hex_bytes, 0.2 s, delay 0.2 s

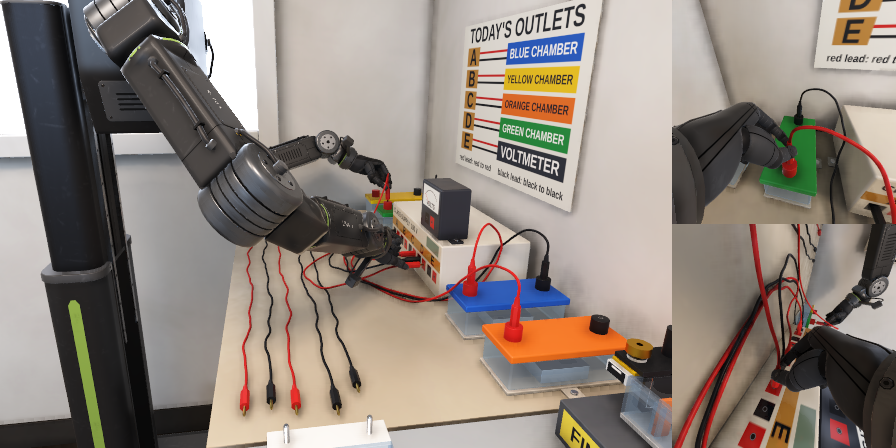R 137 365 899, 78 57 26, -32 -1 95, 0, tips 15 34 104, 13 49 105, 5 36 57, -8 34 51, -18 34 46. L 137 285 1263, 49 74 -46, -76 11 -64, 0, tips 15 -34 103, 13 -49 105, 6 -36 57, -8 -34 51, -18 -34 46. Base. Camera 410, 0 30 95, 100 0 0

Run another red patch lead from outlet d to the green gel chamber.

7D67F182B800800800FFF7F07F180080080080080080D7EE7F480B7E97FA7FC7EB7D681382F800800800FE28008008008008008008017F37EF8017F47EC7FB7F97EF800800800
